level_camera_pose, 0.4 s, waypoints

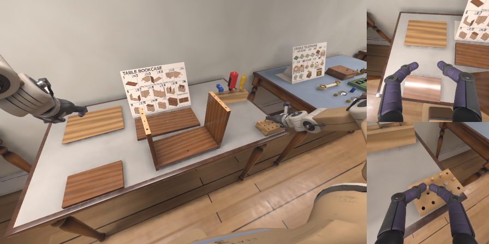R 508 562 606, 11 64 76, 99 0 -14, 3, tips 0 -10 146, 0 9 146. L -397 343 378, -31 76 56, 88 0 48, 40, tips 0 29 146, 0 -28 146. Base. Head -24 44. Camera 659, 0 70 72, 100 0 0
R627640401511564576599500486003t500500500i500500500 L401586344469576556588500548040t500500500i500500500 B500500500 E500500

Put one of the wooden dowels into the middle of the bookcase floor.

R616601399511564576599500486000t500506497i500491496 L401586344469576557588500548041i500499500
